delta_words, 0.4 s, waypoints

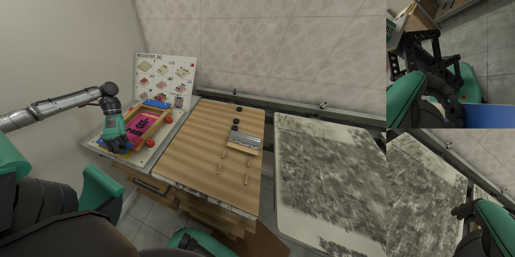R 511 331 77, 3 100 1, 51 -2 86, 96, tips 15 -12 123, 21 106 124, 4 106 125, -13 107 122, -28 104 102. L -316 412 319, 0 100 -1, -16 1 99, 22, tips 16 -28 124, 23 -67 125, 5 -64 125, -10 -42 56, -22 -41 51. Base. Head 30 38. Camera 1285, -3 71 71, 100 5 0

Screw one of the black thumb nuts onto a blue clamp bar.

R left 1 up 1t500500500 L left 2 down 1 near 1 cw 9 close 15t497465485i498518494m500516493r500500500l501501501 B500500500 E500500
